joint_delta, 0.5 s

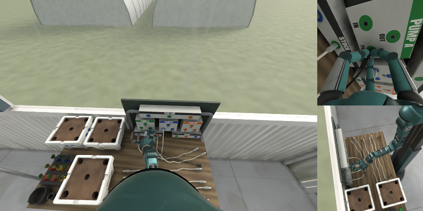R joints -5 -10 97 18 -40 31, 529 17 943, 95 -21 -22, 2 -65 76, 5, tips 0 -11 151, 8 5 150, -11 6 151. Torso joints 801. Base. Camera 100 -6 1695, 67 -7 -74, -10 -100 0

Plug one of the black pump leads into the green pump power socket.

R503507494503503496546t500537470i459477452m544475450 B500500500
